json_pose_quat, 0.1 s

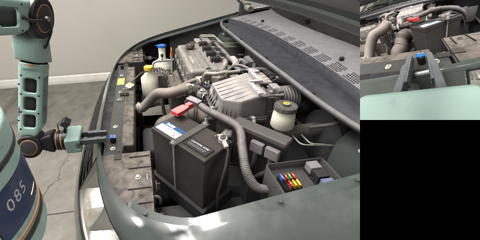R 268 354 751, 100 6 -4, 6 -100 0, 26. Camera 414 -360 1240, 11 84 -53, 99 -15 -2
{"arm": {"position": [0.268, 0.354, 0.751], "rotation": [0.022, -0.722, -0.023, -0.692], "gripper": 0.026}}

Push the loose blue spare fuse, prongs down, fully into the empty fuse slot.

{"arm": {"position": [0.271, 0.354, 0.750], "rotation": [0.025, -0.722, -0.026, -0.691]}}
